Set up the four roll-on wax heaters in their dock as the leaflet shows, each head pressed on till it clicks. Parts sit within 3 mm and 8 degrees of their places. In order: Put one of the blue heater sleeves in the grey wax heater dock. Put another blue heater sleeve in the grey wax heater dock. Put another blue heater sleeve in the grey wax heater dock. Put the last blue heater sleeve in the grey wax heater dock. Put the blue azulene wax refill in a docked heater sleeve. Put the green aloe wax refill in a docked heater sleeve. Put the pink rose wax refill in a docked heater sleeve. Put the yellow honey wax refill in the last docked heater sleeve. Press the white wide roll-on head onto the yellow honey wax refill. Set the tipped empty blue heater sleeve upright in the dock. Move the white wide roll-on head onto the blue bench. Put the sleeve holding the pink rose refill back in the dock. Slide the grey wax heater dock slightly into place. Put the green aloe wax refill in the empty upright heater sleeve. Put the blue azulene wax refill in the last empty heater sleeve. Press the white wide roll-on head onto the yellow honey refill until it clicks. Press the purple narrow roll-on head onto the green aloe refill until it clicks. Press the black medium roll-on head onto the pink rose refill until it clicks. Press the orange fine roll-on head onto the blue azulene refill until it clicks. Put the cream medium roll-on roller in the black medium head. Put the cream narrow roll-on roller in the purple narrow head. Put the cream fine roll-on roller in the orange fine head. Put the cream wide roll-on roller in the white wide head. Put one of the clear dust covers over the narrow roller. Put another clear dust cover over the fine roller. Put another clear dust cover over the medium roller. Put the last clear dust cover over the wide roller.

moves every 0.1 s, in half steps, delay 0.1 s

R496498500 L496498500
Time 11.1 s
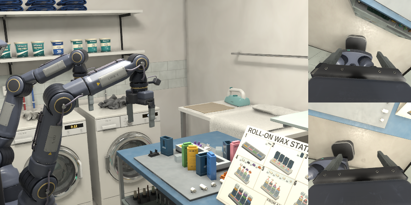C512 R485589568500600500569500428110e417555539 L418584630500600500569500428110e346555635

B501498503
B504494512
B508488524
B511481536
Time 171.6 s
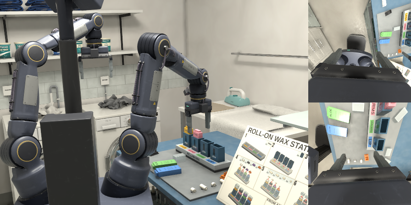C512 R542609606502600505588495548072e494514550 L438547613500600500599500511110e390519559

R465512512518534495500
R463510514516534495500
R463512514516534495500
R465512512516532495500
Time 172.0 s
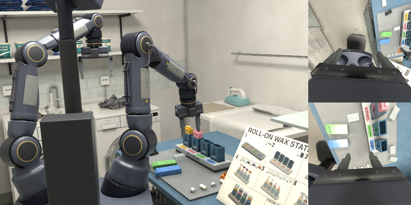C512 R536611609509599515596488526058e484513552 L439547613500600500599500511110e390519559

R465514512516534493500
R465514512516534493500
R465514512516534495500
R467514510516532495500
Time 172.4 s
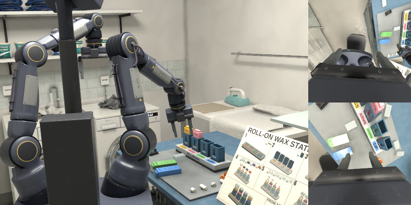C512 R528615612518596523598481499058e471515553 L438547613500600500599500511110e390519559

R467514510516532495500
R467516512516532493500
R469516510516532493500
R469516510516532495500
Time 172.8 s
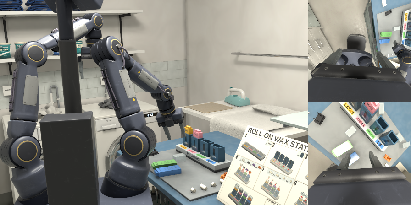C512 R521618615529592528594479473058e457518556 L438547613500600500599500511110e390519559

R469516510516532495500
R469518510516534495500
R469520510518534495500
R470520508516532495500
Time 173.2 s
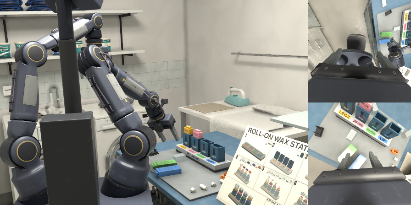C512 R514623618542586530581480445058e437529560 L438547613500600500599500511110e390519559

R470520506516532495500
R470520508516532495500
R470522508516534495500
R474524508516532495500
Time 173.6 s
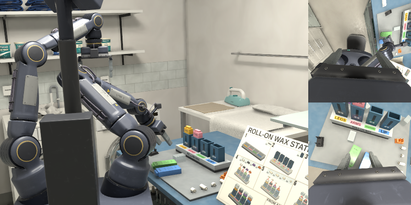C512 R507627620552580528564485424058e419547562 L438547613500600500599500511110e390519559

R474526506516534493500
R474526506516534493500
R476530503516534495500
R480534503516532497500e464606496
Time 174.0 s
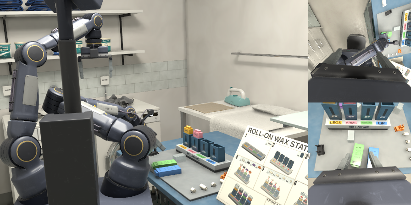C512 R502633622563574522542492409058e406571560 L438547613500600500599500511110e390519559

R482542503514528495500e474594496
R486548501510522497500e486574501
R492542500506512500500e494548504
R498526500e498522504
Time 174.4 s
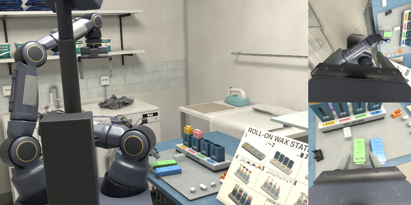C512 R498643622569571516523500403058e402587560 L438547613500600500599500511110e390519559

R500512498e498504500
Re500498502
hold
hold
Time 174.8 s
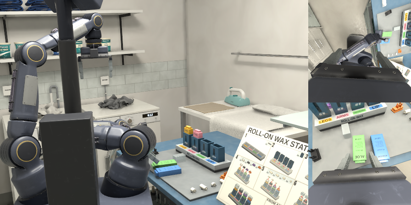C512 R498645623569571516523500403058e402588560 L438547613500600500599500511110e390518559

L500500498
hold
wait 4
R502500500
hold
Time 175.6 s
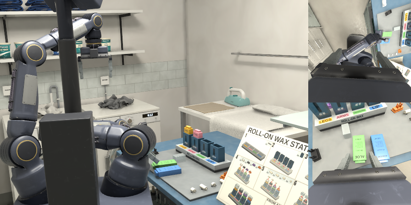C512 R498646623569571516523500403058e402588560 L438547613500600500599500511110e390518559

hold
hold
R500506498
R502514498
R502524500e505498512
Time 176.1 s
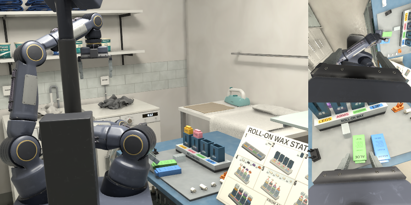C512 R498647623569571517523500403058e402588561 L438547613500600500599500511110e390518559

R502530500e507488516
R502526500e503494510
R500516498e502502506
R500508498e498502500
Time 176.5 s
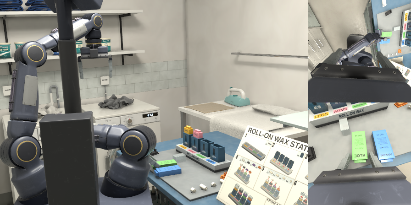C512 R498653623569571516523500403058e403588563 L438547613500600500599500511110e390519559

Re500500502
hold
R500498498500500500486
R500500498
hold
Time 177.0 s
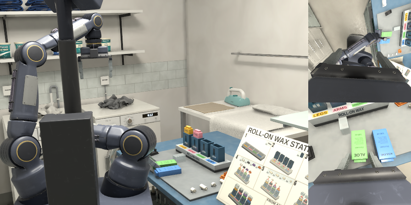C512 R498653623569571516523500403057e403588563 L438547613500600500599500511110e390519559

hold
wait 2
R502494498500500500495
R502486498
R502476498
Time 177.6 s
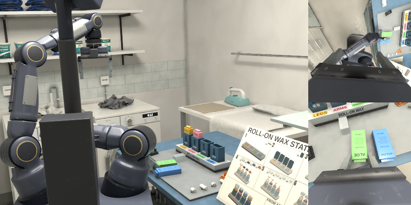C512 R498653623569571516523500403047e403587563 L438547613500600500599500511110e390519559

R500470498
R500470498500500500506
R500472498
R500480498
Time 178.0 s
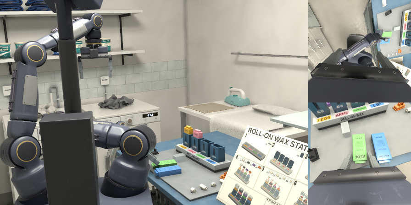C512 R498647623569571516523500403043e403584562 L438547613500600500599500511110e390519559

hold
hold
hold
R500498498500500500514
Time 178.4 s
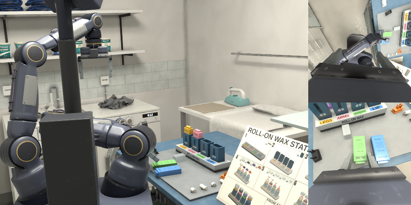C512 R498645623569571516523500403044e403583562 L438547613500600500599500511110e390519559

hold
hold
hold
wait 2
R502508498
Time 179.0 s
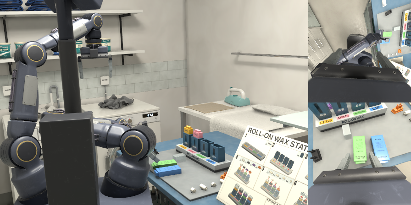C512 R498645623569571516523500403058e403583561 L438547613500600500599500511110e390519559

R502518498
R502528498
R500534498500502500500
R500530498
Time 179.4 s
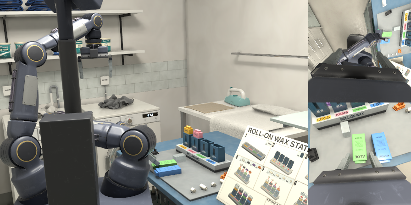C512 R498650623569571516523500403058e403585562 L438547613500600500599500511110e390519559

R500518498
R500508498
R500502498502500500500
hold
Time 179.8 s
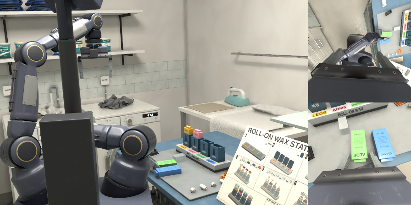C512 R498653623569571516522500403058e403588563 L438547613500600500599500511110e390519559

R502498498500500500485
hold
R500500500
hold
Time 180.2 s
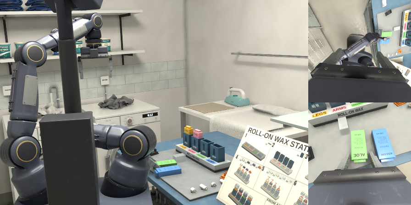C512 R498653623569571516522500403051e403588564 L438547613500600500599500511110e390519559

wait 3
R500500498500500500494
hold
hold
R500494498
R502486498
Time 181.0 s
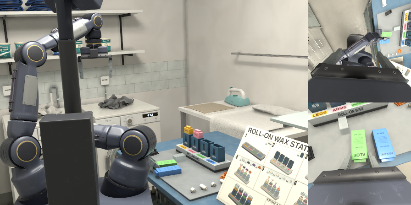C512 R498653623569571516522500403047e403587564 L438547613500600500599500511110e390519559

R502476498
R500470498
R500468498
R502470498
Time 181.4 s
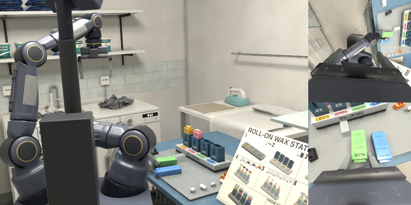C512 R498648623569571516522500403047e403585563 L438547613500600500599500511110e390519559

R502480498
R500490498e498506496
hold
hold
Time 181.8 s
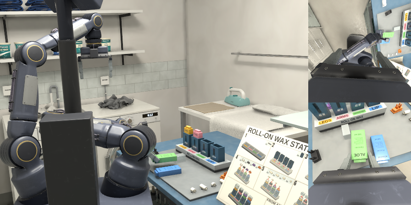C512 R498645623569571516522500403047e403584562 L438547613500600500599500511110e390518559

hold
R500486498
R502472498500498500500
R504458502500490504500
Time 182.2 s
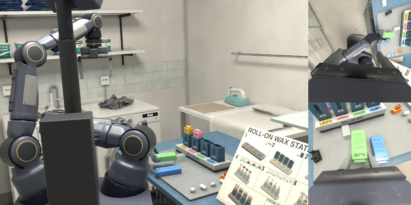C512 R498642623569571516523500403047e403582561 L438547613500600500599500511110e390518559

R506450504498482506500
R508456504496474508500
R508466504497470510500
R510472505497468512500
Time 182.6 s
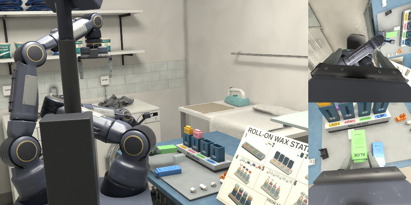C512 R500634624561575524537499407047e407568561 L438547613500600500599500511110e390518559

R510476505495466512500
R510478503493464510500e584390503
R510478503493464510500e592400499
R510480503491466511500e598412496
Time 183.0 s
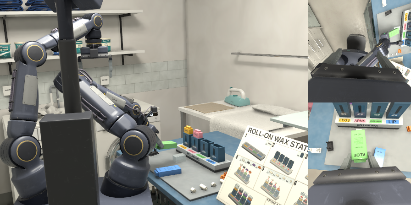C512 R502629626544582536563500422047e427537561 L438547613500600500599500511110e390518559

R512480503491466511500e602422494
R512478503490466509500
R512480503490466509500
R514480503488466507500
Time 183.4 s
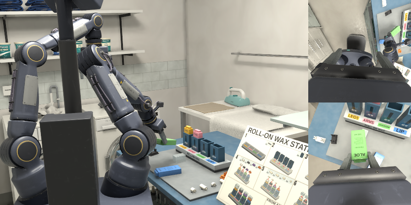C512 R504625627530587538579500438047e444525560 L438547613500600500599500511110e390519559

R514482501488466507500
R514480501488464507500
R514482501488464505500
R516482501488466505500
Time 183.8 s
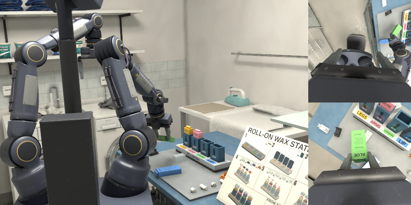C512 R507622627515592536592500461047e461517558 L438547613500600500599500511110e390519559

R516482501486466505500
R516482499486466503500
R516484499488466501500
R518484499488466501500
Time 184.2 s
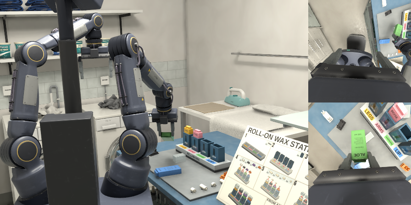C512 R512618628503596528599500490047e476515558 L438547613500600500599500511110e390519559

R518484499486466501500
R518482499486466499500
R520482499486464499500
R520484499488466497500e517506523
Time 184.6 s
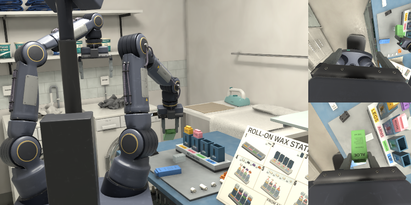C512 R515615628498598519599500513047e482515560 L438547613500600500599500511110e390518559

R520486501488466497500e510508525
R520486501488466495500
R524484499488466495500
R522484499488466495500
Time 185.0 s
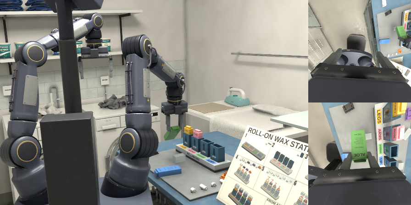C512 R520612629497600508592500538047e485517565 L438548613500600500599500511110e390519559

R522486499488466493500
R524486501489466491500
R524486501489466491500
R524486501489464491500
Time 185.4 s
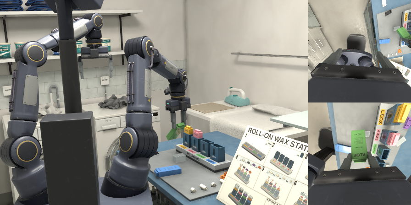C512 R527609629503600497577500563047e487518570 L438547613500600500599500511110e390519559

R526486500491464490500
R526486500491466490500
R524486501491466488500e495506514
R526486502493466488500
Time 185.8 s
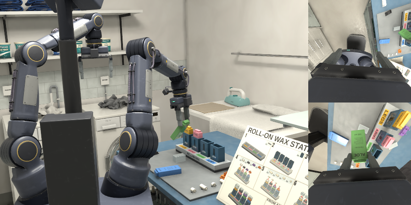C512 R533607630511599492558500582047e488519572 L439547613500600500599500511110e390519559

R526486502493466488500
R526486502493466486500
R528486504495464486500
R526488504497466486500
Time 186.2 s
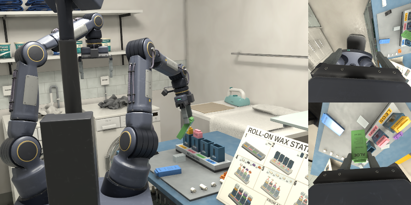C512 R539604631523597491534500594047e488520572 L438547613500600500599500511110e390519559

R526488504497466486500
R526488504497464486500
R528488506497464486500e502496492
R526488506499466486500
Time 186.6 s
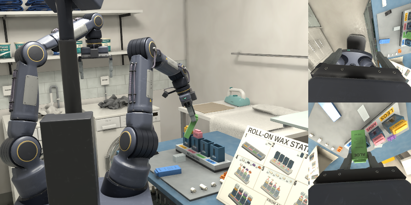C512 R544603632533594496512500599047e489519571 L438547613500600500599500511110e390519559

R526488506501466486500
R528488506501466486500
R526488506501468486500
R520492505503472488500
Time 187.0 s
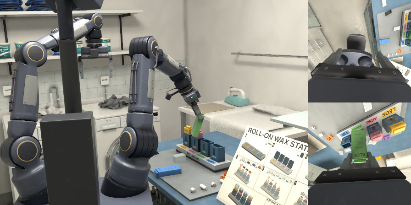C512 R552601635544590507483500599047e492517566 L438547613500600500599500511110e390518559

R516492505504478492500
R514494503502482492500
R516494503502480492500
R528494506504476492500
